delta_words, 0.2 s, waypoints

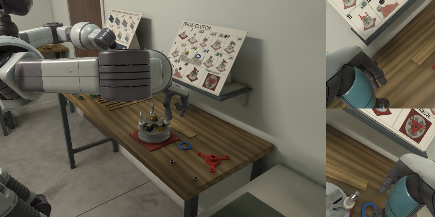R 57 544 1099, 0 100 -1, 88 0 48, 22, tips 21 28 153, 23 87 155, 9 54 93. L -176 497 1410, -3 100 1, -93 -2 -38, 29, tips 21 -33 153, 33 -82 155, 9 -82 155. Base. Camera 702, 0 42 91, 100 0 0

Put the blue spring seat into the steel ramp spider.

R right 19 down 34 near 13 ccw 9t500500500i500500500m500500500 L right 0 tipaway 0 open 1t500499500i500501499m500501499 B500500500
